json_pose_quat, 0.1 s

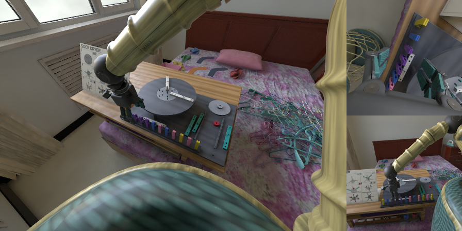R 393 336 114, 13 -2 -99, 99 5 13, 80. Camera 120 30 522, 60 25 -76, 38 -93 0
{"arm": {"position": [0.393, 0.336, 0.114], "rotation": [0.054, 0.686, 0.724, 0.040], "gripper": 0.080}}

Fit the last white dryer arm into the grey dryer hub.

{"arm": {"position": [0.383, 0.338, 0.079], "rotation": [0.053, 0.730, 0.680, 0.045]}}
